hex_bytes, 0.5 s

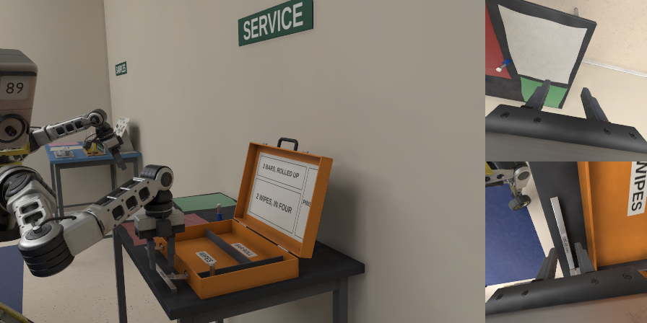R -207 405 1036, 0 100 0, 90 0 44, 34. L -488 279 1753, 34 93 16, -43 0 90, 60. Base. Camera 450, 0 16 99, 100 3 0

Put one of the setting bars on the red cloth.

803802845800800800B73800800800800800800753800800800
